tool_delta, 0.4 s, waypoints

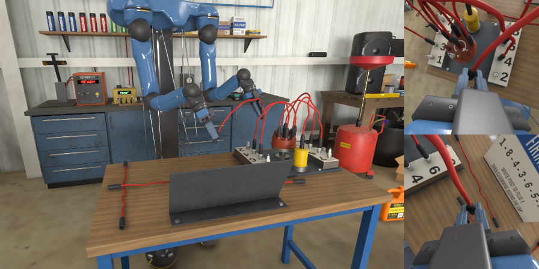R 55 324 1026, 46 83 -32, -14 -28 -95, 18. L 307 279 1274, 39 84 -38, -90 26 -34, 18. Base. Camera 515, 0 30 96, 100 0 0

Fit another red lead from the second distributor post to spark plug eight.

R504499504500499500483 L500497503500499500482 B534547499
